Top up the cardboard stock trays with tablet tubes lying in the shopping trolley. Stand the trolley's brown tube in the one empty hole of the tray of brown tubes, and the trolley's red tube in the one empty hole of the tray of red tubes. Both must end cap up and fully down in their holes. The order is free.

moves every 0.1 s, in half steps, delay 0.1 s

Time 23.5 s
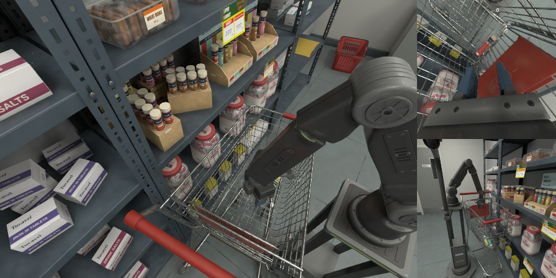C551 R531675322502599487535487407038

R509572476478532493500
R508572479479532494500
R505572482479532494500
R504574483479532497500
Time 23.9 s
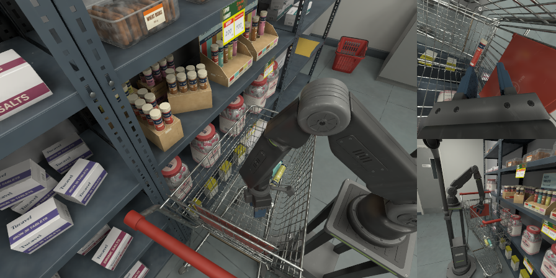C551 R533691317502596471511471405038

R504574483480532499500
R504572486480534499500
R502572487479534500500
R499570487481534503500
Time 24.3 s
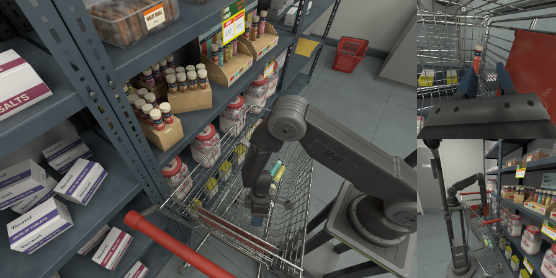C551 R534707313495590457488456411038

R499568487483534505500
R499568490483534505500
R501566492484534506500
R499560493485534508500
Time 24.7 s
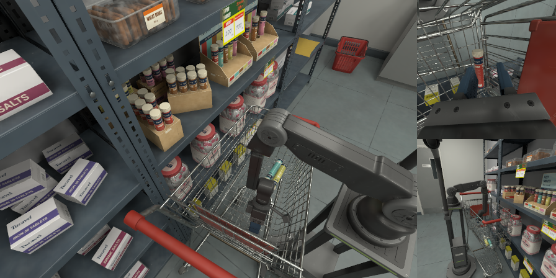C551 R533723311480583448468444423038

R500550494487530506500
R500528497493518504500
hold
R498500501
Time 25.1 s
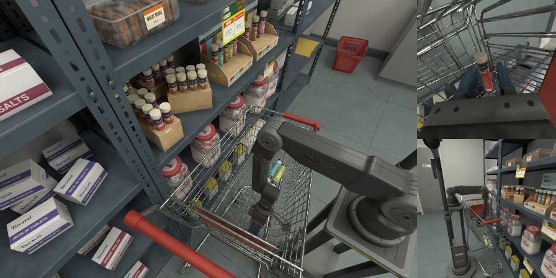C551 R533731310468578447457438434038

R500500500
R500504500
R499518496
R495534491
R492548485
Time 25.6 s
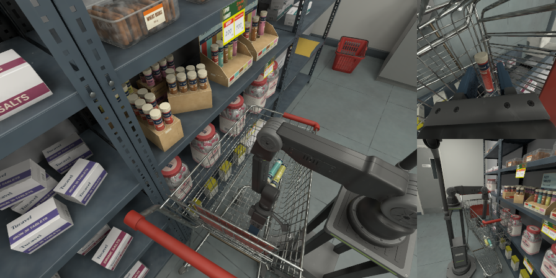C551 R533733309468578447457438434038

R490554482
R490544480
R490530482
R494516490
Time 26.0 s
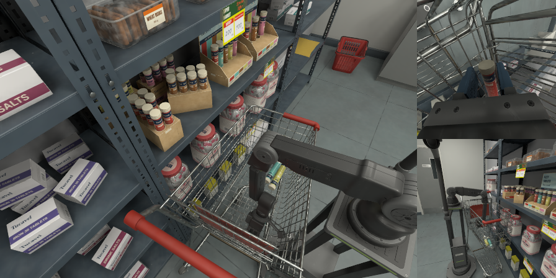C551 R531743306468578447457438434038

hold
hold
hold
R500500500500500500497
R500500500500500500496
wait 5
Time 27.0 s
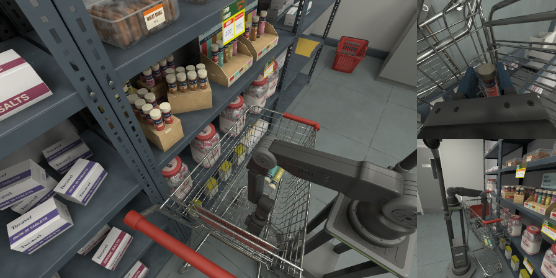C551 R530745304468578447457438434038

hold
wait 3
R499502498
R497504497
R497506497
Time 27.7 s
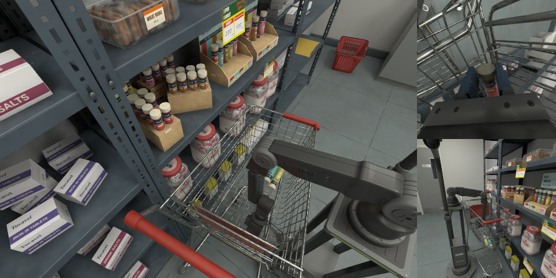C551 R530746304468578447457438434034

R497504497
hold
R500500500
hold
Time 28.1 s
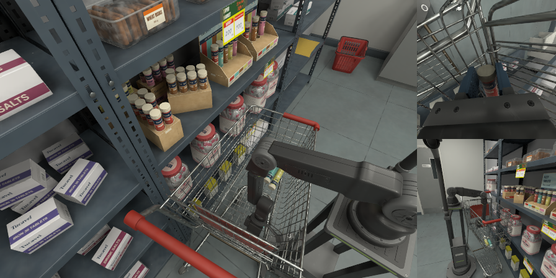C551 R530746304468578447457438434034

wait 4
R500500500500500500497
R500500500500500500496
hold
hold
hold
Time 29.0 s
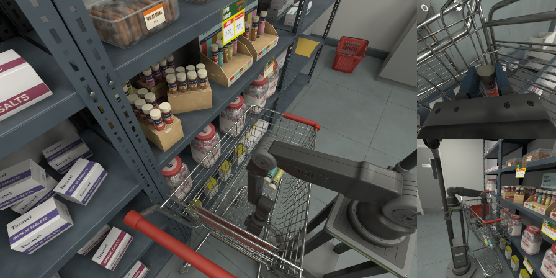C551 R530746304468578447457438434032

hold
hold
R500500500500500500496
R500500500500500500509
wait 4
R505498509500490500500
R512494519500482500500
R514494528500476500500
R515498532500474500500
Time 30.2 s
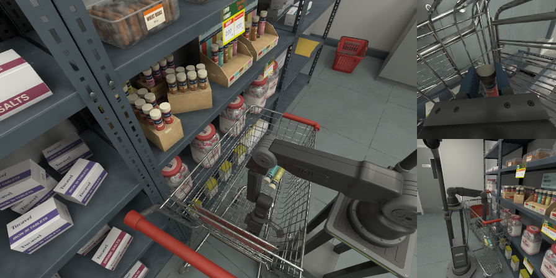C551 R531745306473578444464438431032

R513500536503472500509
R510500536503472500500
R507502523502482499500
R502502506502494499497
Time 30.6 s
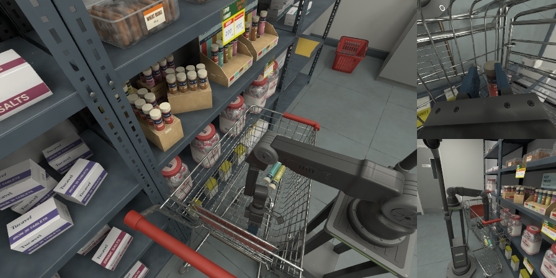C551 R534745314484578440478438425031

R500500500500500500496
hold
R500500500500500500497
R500500500
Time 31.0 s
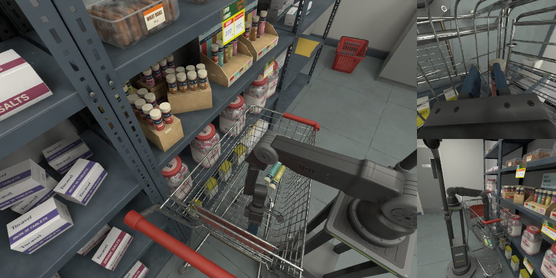C551 R534745314485578440479438425024

R500500500500500500497
hold
R500500500500500500497
hold
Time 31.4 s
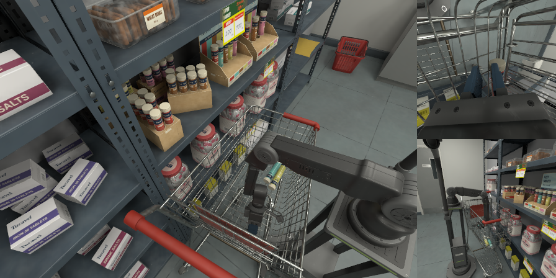C551 R534745314485578440479438425018

R500500500500500500497
hold
R500500500500500500497
hold
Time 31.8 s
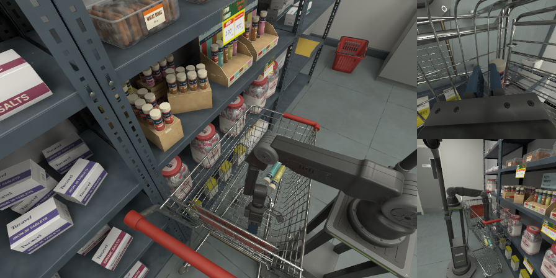C551 R534745314485578440479438425012

R500500500500500500497
hold
R500500500500500500497
hold
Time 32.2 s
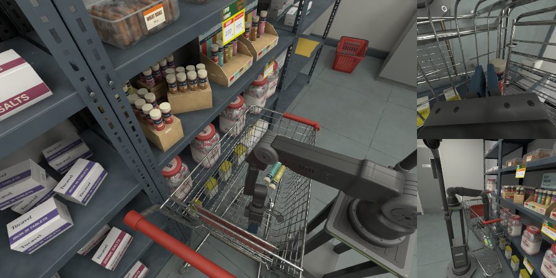C551 R534745314485578440479438425004

R500498500502502499538
R500486503510504496500
R500474503520508493500
R499476490526510490500
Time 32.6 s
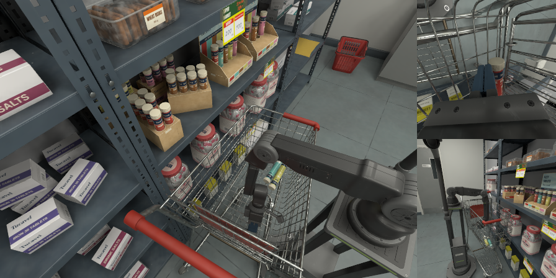C551 R534743315485582444476442422000

R496486477528510489500
R494494468526508490500
R495500470523508490500
R497502481514506495500
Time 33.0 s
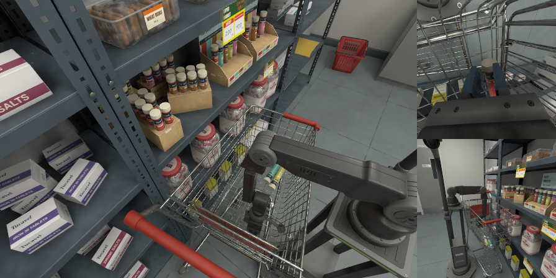C551 R533740310488592463466461414030

R500500494504502499500
hold
hold
R500502500500500500500
